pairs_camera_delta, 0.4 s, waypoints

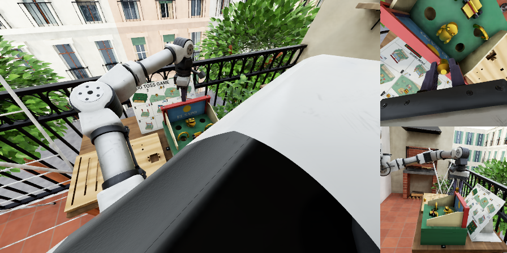R -29 -150 651, -1 69 72, -14 72 -68, 23. Base. Camera 647, 0 -68 -73

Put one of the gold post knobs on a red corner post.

position x=+88 y=-44 z=+33 rotation rx=+0.1 ry=+0.2 rz=+0.2 grip=-23 | base forward=+0 left=+0 turn_left=+0.0
